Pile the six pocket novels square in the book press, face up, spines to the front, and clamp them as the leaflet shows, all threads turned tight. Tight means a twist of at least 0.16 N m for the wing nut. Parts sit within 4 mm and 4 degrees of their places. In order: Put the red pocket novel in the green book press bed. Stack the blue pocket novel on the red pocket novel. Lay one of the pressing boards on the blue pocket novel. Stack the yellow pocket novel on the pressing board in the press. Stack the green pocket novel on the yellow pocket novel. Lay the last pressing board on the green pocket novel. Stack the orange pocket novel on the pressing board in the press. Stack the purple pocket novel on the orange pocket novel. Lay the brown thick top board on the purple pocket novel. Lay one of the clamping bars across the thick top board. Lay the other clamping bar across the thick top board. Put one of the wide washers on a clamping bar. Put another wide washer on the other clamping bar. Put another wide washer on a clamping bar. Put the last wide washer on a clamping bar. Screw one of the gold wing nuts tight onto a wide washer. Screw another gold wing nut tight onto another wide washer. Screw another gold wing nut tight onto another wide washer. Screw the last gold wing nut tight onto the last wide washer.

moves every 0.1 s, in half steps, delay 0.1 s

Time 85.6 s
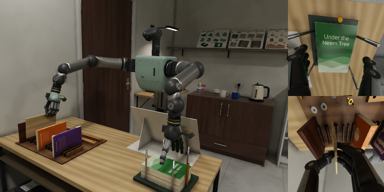C512 R349597568480593468586501450000t500490644i523507647m500507646r477507647e398515657 L535607464494600496445493417126t500581642i523421644m500421644r477421644e573516532

R535414515495474506500 L478414532506490501500
R556436512489452514500 L456432554513484500500e471458506
R569460509484436519500 L440454573520478501500e463460507
R574478507481430520500 L432468580521474503500e467470504
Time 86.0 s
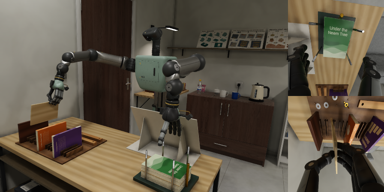C512 R356578571482590461594504467000t500490644i523507647m500507646r477507647e395504669 L530589470494600500450497413126t500581642i523420644m500421643r477421644e573506533

R578488505481428520500 L434478581521474502500e472472507
R577486502481426522500 L435478579521474502500e472474507
R577488502481426522500t500525486r500484492 L435478578521474503500e478480505
R577488502481428520500 L435480579522474504500e482488505
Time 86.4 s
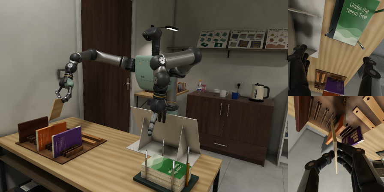C512 R373574571494582443596520518000t500490644i523507647m500507646r477507647e391504685 L515583488491599514468511406126t500581642i523420644m500421643r477421644e569499535

R575488501481428520500 L435478579522474504500e485490504
R573492500483428521500 L436478580521474503500e488490503
R575492501482428523500 L435478579521474503500
R578492500481426522500 L435478579522474504500e494504499
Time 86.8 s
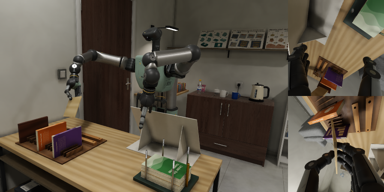C512 R389572570515575435569539561000t500490644i523507647m500507646r477507647e391505691 L501578505485595527487525404126t500581642i523420644m500421643r477421644e567495536

R576492499481426520500e504490478 L435478579522472504500e496504498
R576492499481426520500e506482465 L435478579521472503500e500512496
R576492499481428522500 L436480580521474503500e502522492
R575492497482428523500 L436480580522474506500e500530491
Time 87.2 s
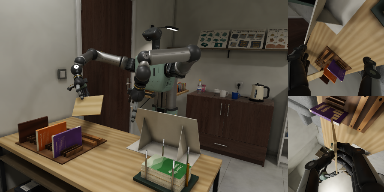C512 R406571569538570440521557580000t500490644i523507647m500507646r477507647e391503688 L487573523477590538506540409126t500581642i523420644m500421643r477421644e568496536

R575492497482428523500 L435478579522474506500e497530492
R575492497483430521500 L435478579522474504500e496538489
R565492498485438517500 L435478578521472503500
R554494499487450514500 L435480579521472503500
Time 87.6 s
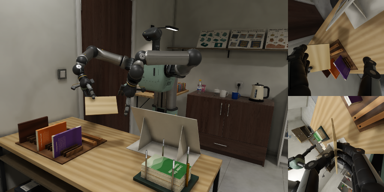C512 R423570568554572456469565569000t500490644i523507647m500507646r477507647e395497677 L472569541467582547522554419126t500581642i523420644m500421643r477421644e568503534

R530496501492472507500 L434490581520476505500
L438506577515480505500
L449526564509488504500
L463538544504496502500
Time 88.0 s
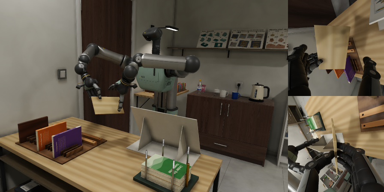C512 R430569568558573466449566555000t500490644i523507647m500507646r477507647e398494671 L458567558457575551534565432126t500581642i523420644m500421643r477421644e566511532

R501498503 L481528522
hold
R504496502
hold
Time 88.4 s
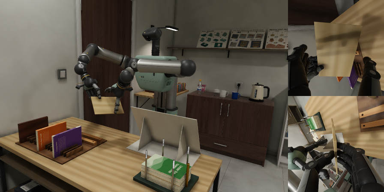C512 R430569568559573465450566555000t500490644i523507647m500507646r477507647e397494671 L453572563456574551535566434126t500581642i523420644m500421643r477421644e562515532

hold
hold
L502500501
L502502501
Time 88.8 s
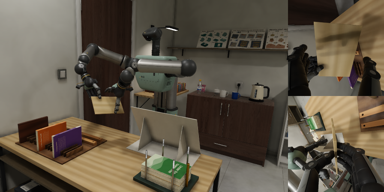C512 R430569568559573465450566555000t500490644i523507647m500507646r477507647e398494671 L453572563456574551535567434126t500581642i523420644m500421643r477421644e562515532

hold
hold
Rt500524487m500486493
hold
L496508507504500502500t500499500
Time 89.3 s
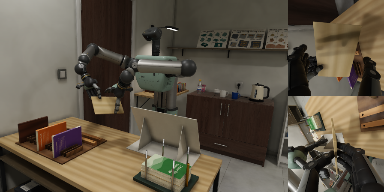C512 R430569568559573465450566555000t500490644i523507647m500507646r477507647e398494671 L453573563456574551535567434126t500581642i523420644m500421643r477421644e562515532

L487524518506498505500
L480534523506498505500t500499501m500499500
L482532523t500495503i500503501m500502501r500503501
L488520516t500500501i500502501m500501501r500502501e483510498
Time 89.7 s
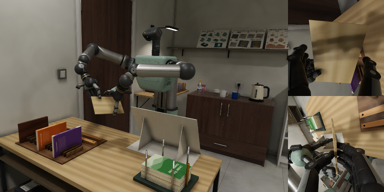C512 R430569568559573465450566555000t500490644i523507647m500507646r477507647e398494671 L450578566454571554534570437126t500581642i523420644m500420643r477421644e561519531

L495508511t500496502i500502501m500503501r500502501e489502499
Lt500490503i500505502m500506502r500505502e496498500
Lt500500499i500500501m500501500r500499500
Lt500498500i500502501m500502501r500502501
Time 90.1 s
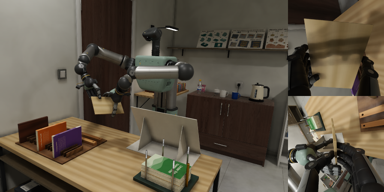C512 R430570568559573465450566555000t500490644i523507647m500507646r477507647e398494671 L449581568454571554534570437126t500575645i523424645m500424645r477425645e559521531

Lt500505498i500504501m500504501r500504501
Li500506502m500508502r500509502
Lt500503499i500507501m500508501r500507501
Li500506500m500507500r500501500
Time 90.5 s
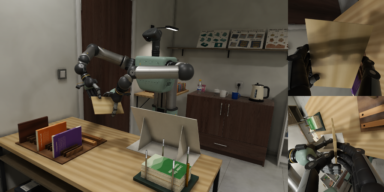C512 R430569568559573465450566555000t500490644i523507647m500507646r477507647e398494671 L449580568454571554534570437126t500578643i523428647m500429646r477429646e559520531

Lm500500501r500499500
Lt500491504i500501501m500503501r500503501
Lt500478507i500507503m500510503r500511503
Lt500467508i500514504m500517503r500517503
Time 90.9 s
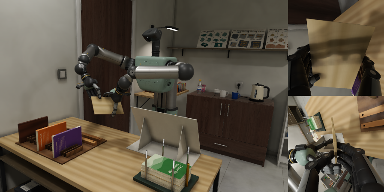C512 R430569568558573465450566555000t500490644i523507647m500507646r477507647e398494671 L449580568454571554534570437126t500577644i523431646m500431646r477430646e559520531

Lt500465507i500518504m500520504r500519504
Li500518504r500519504
Li500518504m500520504r500519504
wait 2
Rt500513494i500492497m500493497r500491496
Rt500501500i500499500m500499500r500499500
Rt500499500i500501500m500501500r500501500
hold
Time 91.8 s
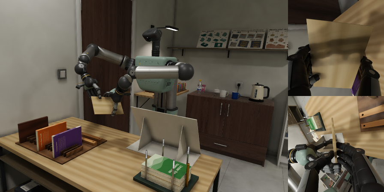C512 R430569568558573465450566555002t500488645i523508647m500508647r477508647e398494671 L449580568454571554534570437124t500574645i523432647m500432646r477431647e559520531

Rt500500499i500501499m500501499r500501499
Rt500499499i500501499m500501499
Rt500498500i500503500m500503500r500503500
Rt500497499
Rt500498500r500502500 Lt500468506m500521504r500520504
Rt500499500i500503500m500502500r500503500
R496492505t500497501i500505500m500504500r500505500 L506502496
R483476512t500496501i500505500m500505500r500505500 L515512487500502500500
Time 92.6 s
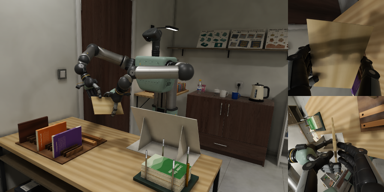C512 R430569568559573465450566555010t500485644i523512647m500512646r477512647e398494671 L449580568454571554534570437124t500574645i523432647m500432647r477431647e559520531

R468472516504512497500i500504500r500504500 L524516465494510499500
R456482512509534491500i500503500m500503501r500503500 L527510431484520497500
R452498508512552484500t500498500m500503500 L527506404478528496500
R450514502516564481500i500502500r500502500 L525506399478530496500
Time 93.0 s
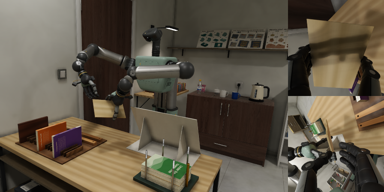C512 R422565570556572459463566566017t500481645i523517647m500517647r477517647e396494677 L454584556460575553527564429124t500574645i523433647m500432647r477432647e559518532

R452520499517568479500t500498500m500502500 L529504400478530496500
R455522496517570479500 L534502399476530495500e439444519
R457522497517570479500i500501500m500501500r500502500 L542502400475530497500e443450521
R457522497517572479500t500499500i500501500m500501500 L549502404475530497500e449456522
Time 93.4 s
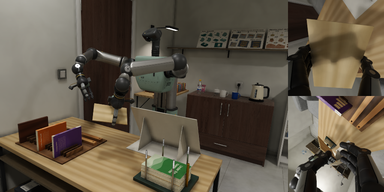C512 R411570569542570442512559580021t500480645i523518647m500518647r477518647e392502686 L460586534473584547511551415124t500574645i523433647m500432647r477432647e549508534

R458524495517572479500t500499500i500502500m500502500 L557504410478528496500
R457524492517570479500i500501500m500501500e497512496 L564502414478526496500
R456528494517570479500t500499500i500501500m500501500e500506487 L573504420478524496500e479492507
R457528492517570479500 L579502425479524497500e490504502
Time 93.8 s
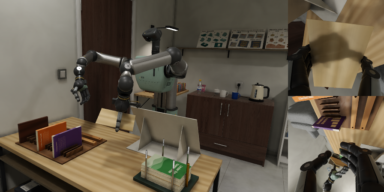C512 R400575568520573435561543567023t500479645i523520647m500520647r477520647e391507690 L472587514483592537493536407124t500574645i523433647m500432647r477432647e542500538

R457530492519572480500 L586504433482522496500e503502499
R457530492519572480500 L588504438482522496500t500469506i500516503e514496498
R457530492517570479500 L589504441482522496500e521500494
R454532493517570479500 L591504442484520497500
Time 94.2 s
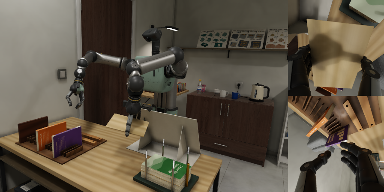C512 R390583566499580440593523529024t500478645i523520647m500520647r477520647e391508685 L490588499491596526478523405124t500574645i523433647m500432647r477432647e545499538

R455532491517570479500 L591504442484520497500
R455534491517572479500 L591504442484520497500e528508493
R455538491519570480500 L588502443484520497500e526514493
R452544488519568480500 L588504443484520497500e526516493
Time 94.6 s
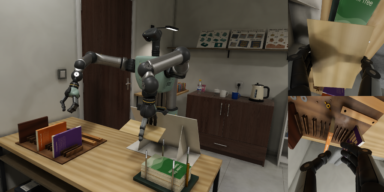C512 R379591565485588455598506479024t500478645i523520647m500520647r477520647e393509672 L509590484496599515464513408124t500574645i523433647m500433647r477432647e553499536

R461550483512552484500 L588504443484520497500e530518493
R474558481506528492500 L590506444484520497500e530518493
R486546487 L576522453486518497500e525532490
R495520497 L555552465488514497500e517552488
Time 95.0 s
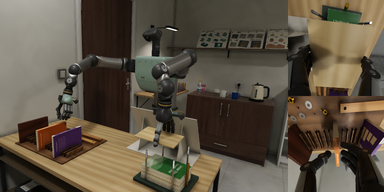C512 R372603561482593468587500450024t500478645i523520647m500520647r477520647e398515656 L528592471499600504450503413124t500574645i523433647m500433647r477432647e562502534

L534582481492508498500e504566487
R501498503 L514596494e495574488
L502594501e481568493
L499582502e478560496
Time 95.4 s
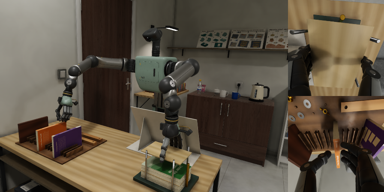C512 R371604560482593468587500450024t500478645i523520647m500520647r477520647e399517654 L534611466500600500446500416124t500574645i523433647m500433647r477432647e566514532

L500552504e482548496
L502522505e487528498
Le491510500
L499496506
